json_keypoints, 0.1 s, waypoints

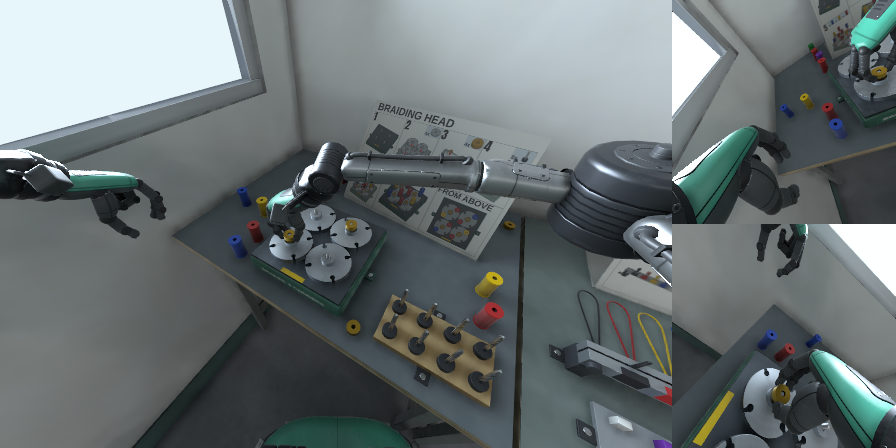R 497 113 91, 0 -1 -100, 51 86 -1, 19, tips 14 30 123, 24 63 125, 6 65 124, -10 41 57, -22 41 52. L 467 388 157, 0 0 -100, -97 26 0, 38, tips 15 -20 124, 24 -73 125, 6 -73 126, -10 -40 66, -21 -39 60. Base. Head 1 36. Camera 155 2 469, 71 1 -71, 2 -100 0
{"right": {"points": [497.0, 113.8, 211.5, 486.7, 96.6, 91.6, 506.4, 129.8, 91.3], "thumb": [13.9, 30.4, 123.1], "index": [24.2, 63.4, 124.5], "middle": [5.8, 64.5, 124.1], "ring": [-9.6, 40.6, 57.2], "little": [-21.6, 40.8, 51.8]}, "left": {"points": [467.1, 388.5, 276.9, 438.6, 395.7, 157.0, 494.8, 380.8, 156.8], "thumb": [14.9, -20.1, 124.2], "index": [23.5, -73.0, 125.3], "middle": [6.2, -73.3, 125.6], "ring": [-9.5, -40.3, 65.8], "little": [-21.5, -38.9, 59.9]}, "base": [0.0, 0.0, 0.000], "head": [0.017, 0.628]}

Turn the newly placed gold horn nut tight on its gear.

{"right": {"points": [498.8, 114.2, 211.0, 486.3, 108.2, 91.1, 509.0, 118.5, 90.8], "thumb": [18.9, 54.4, 114.1], "index": [22.0, 51.7, 120.6], "middle": [5.6, 53.7, 119.9], "ring": [-9.7, 40.9, 56.8], "little": [-21.3, 41.0, 51.4]}, "left": {"points": [466.9, 387.4, 276.9, 438.0, 394.8, 157.0, 494.9, 379.7, 156.8], "thumb": [15.1, -20.0, 124.1], "index": [23.7, -73.1, 124.7], "middle": [6.2, -73.5, 125.6], "little": [-21.1, -39.2, 59.6]}, "base": [0.1, 0.0, 0.001], "head": [0.020, 0.629]}
